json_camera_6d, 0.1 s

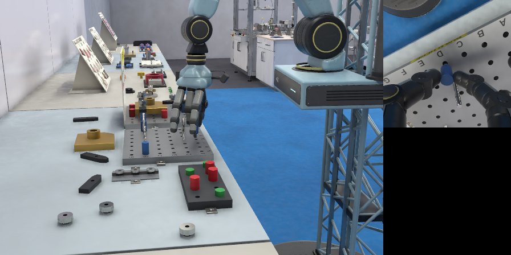R 12 -20 1377, -1 98 22, -38 20 -90, 15, tips 0 -21 176, 30 94 176, 0 18 177, -30 96 176. Base. Camera 427, -1 -96 -27
{"arm": {"position": [0.012, -0.020, 1.377], "rotation": [0.925, 0.088, -0.369, -0.379, 0.198, -0.904], "gripper": 0.015, "thumb": [0.000, -0.021, 0.176], "index": [0.030, 0.094, 0.176], "middle": [0.000, 0.018, 0.177], "ring": [-0.030, 0.096, 0.176]}, "base": [0.000, 0.000, 0.000]}

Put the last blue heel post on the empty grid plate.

{"arm": {"position": [0.013, -0.019, 1.377], "rotation": [0.925, 0.092, -0.369, -0.380, 0.200, -0.903], "gripper": 0.000, "thumb": [0.000, -0.014, 0.173], "index": [0.030, 0.094, 0.176], "middle": [0.000, 0.008, 0.174], "ring": [-0.030, 0.095, 0.176]}, "base": [0.000, 0.000, -0.001]}
